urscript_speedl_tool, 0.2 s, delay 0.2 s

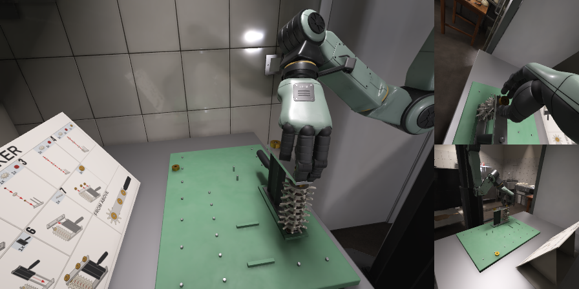R 160 229 337, 0 100 0, -22 0 -98, 28, tips 19 33 148, 31 80 150, 8 79 150, -13 49 80. Base. Camera 422, -2 46 89, 100 4 0

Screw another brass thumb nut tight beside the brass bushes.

speedl(in_tool([0.004, -0.002, 0.000, 0.00, 0.00, 0.07]), a=5)
rq_move(212)
set_thumb([0.000, -0.014, 0.001])
set_index([0.000, -0.021, 0.000])
set_middle([0.000, 0.013, 0.001])
set_ring([0.000, 0.000, 0.000])
set_base([0.000, 0.000, 0.00])
